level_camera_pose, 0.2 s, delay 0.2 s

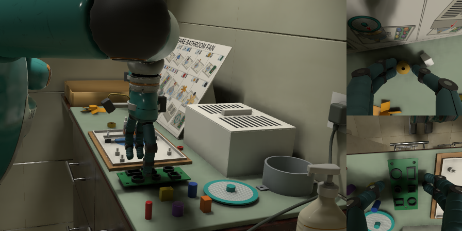R -49 297 770, -1 100 0, -35 0 94, 73, tips 0 -46 145, 12 45 147, -12 45 147. L -111 332 1322, 0 100 0, 15 0 -99, 28, tips 0 23 145, 12 -22 146, -12 -22 146. Base. Camera 362, 1 25 97, 100 -6 0
R488574443499600500465500594073t500500500i500500500m500500500 L472583581500600500515500401028t500500500i500500500m500500500 B500500500

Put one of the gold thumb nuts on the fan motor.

R488574443499600500465500594074 L472583581500600500515500401014t500493500i500507500m500507500
